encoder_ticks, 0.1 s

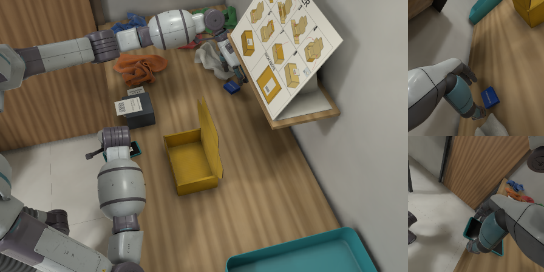R joints 68 26 -70 126 60 -72 -15, 395 145 14, 0 1 -100, -18 98 1, 71, tips 21 12 153, 30 103 155, 6 103 155. L joints 89 34 -40 48 82 -72 -72, 952 376 80, 18 7 -98, -40 92 -1, 80, tips 21 -8 153, 30 -108 154, 6 -108 154. Torso joints 442. Base. Camera 501 -813 1239, 16 61 -78, 96 -26 0
2822,2341,1246,3476,2728,1224,1876,71,21,12,153,30,103,155,6,103,155,3056,2436,1589,2600,2977,1225,1232,80,21,-8,153,30,-108,154,6,-108,154,442,0,0,2048

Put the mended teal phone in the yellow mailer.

2821,2341,1246,3475,2728,1225,1875,59,21,18,153,30,97,155,6,96,155,3056,2436,1589,2600,2977,1225,1232,80,21,-8,153,30,-107,154,6,-108,154,442,0,0,2048
